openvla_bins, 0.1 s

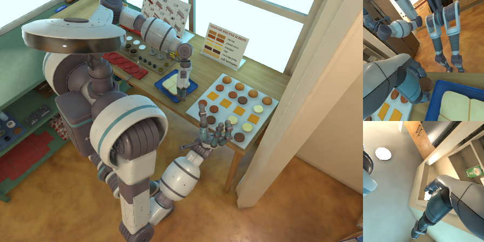R 106 -14 832, -7 -85 -52, 43 45 -79, 119, tips 21 -14 152, 30 130 154, 6 130 154. L 6 -161 1410, 5 55 83, 6 -84 55, 47, tips 21 -24 153, 34 -91 155, 9 -92 155. Base. Camera 1998, -5 -55 -83

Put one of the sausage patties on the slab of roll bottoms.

128 128 128 128 128 128 255 128 128 128 128 128 128 128 128 128 124 114 137 127 128 128 98 128 128 128 128 128 128 128 128 128 128 128 128
